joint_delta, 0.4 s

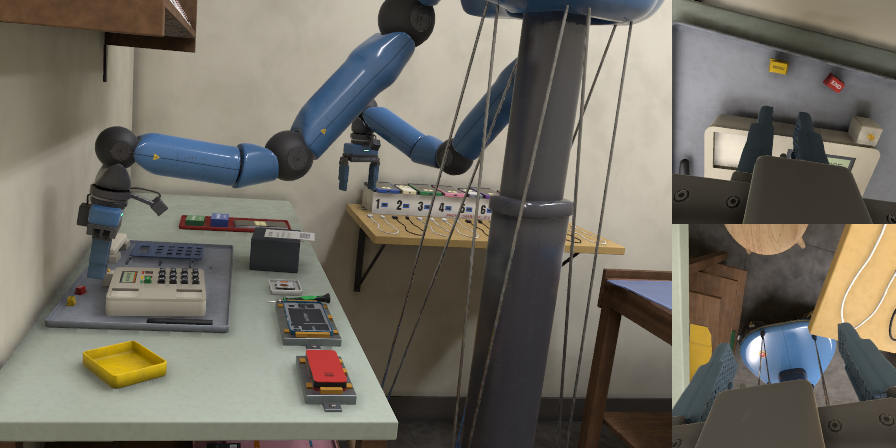R joints -17 28 86 0 -114 17, 567 -66 136, 0 0 -100, 0 -100 0, 94. L joints 81 34 64 2 -90 -14, 181 788 67, 6 13 -99, 92 -39 0, 21. Torso joints 751. Base. Camera -1040 1137 441, 80 -57 -21, -56 -82 8

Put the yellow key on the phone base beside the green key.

L505569330513645482503 B500500500
